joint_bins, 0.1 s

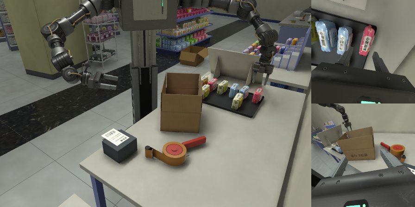R joints 42 57 -64 80 -32 50 35, 524 -282 1047, 18 96 -21, 98 -18 0, 99. L joints 80 59 -124 58 -50 16 -133, 466 640 922, -1 -1 -100, 77 64 -1, 59. Torso joints 912. Base. Camera 1537 -342 1494, -84 23 -49, 26 97 0

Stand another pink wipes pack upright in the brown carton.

128 128 128 128 128 128 128 228 127 127 128 126 129 129 128 138 128 128 128 128
